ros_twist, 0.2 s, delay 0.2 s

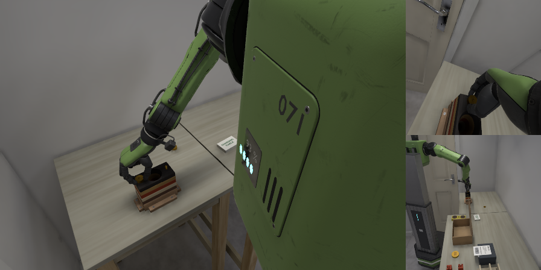R 280 -425 123, -2 0 -100, 100 3 -2, 17, tips 14 31 124, 24 62 124, 7 64 125, -10 41 58. Base. Camera 195 112 686, -16 -77 -62, -98 22 -2

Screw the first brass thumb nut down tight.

twist: {linear: {x: 0.001, y: -0.003, z: 0.005}, angular: {x: 0.01, y: 0.00, z: -0.54}}
gripper: {position: 0.002}
thumb: {thumb_x: 0.000, thumb_y: 0.000, thumb_z: 0.000}
index: {index_x: 0.000, index_y: 0.000, index_z: 0.000}
middle: {middle_x: 0.000, middle_y: 0.000, middle_z: 0.000}
ring: {ring_x: 0.000, ring_y: 0.000, ring_z: 0.000}
cmd_vel: {linear: {x: 0.000, y: 0.000}, angular: {z: 0.00}}
